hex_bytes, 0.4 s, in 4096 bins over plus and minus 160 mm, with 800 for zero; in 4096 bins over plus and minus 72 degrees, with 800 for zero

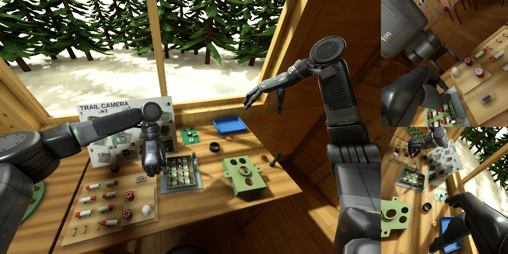R 283 276 436, 0 100 0, -96 0 30, 96, tips 15 -12 123, 21 106 124, 4 106 125, -13 107 122, -28 104 102. L -138 450 268, -1 100 -1, -16 1 99, 0, tips 15 -37 124, 16 -59 126, 6 -45 63, -10 -43 56, -22 -42 51. Base. Camera 563, 1 65 76, 100 -1 0

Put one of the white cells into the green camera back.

7FC7FB8028008008000008008008008008008008008008008008008008008008004B9985A697FC80281FFFF800800800800800800800800800800800800800800800800800800
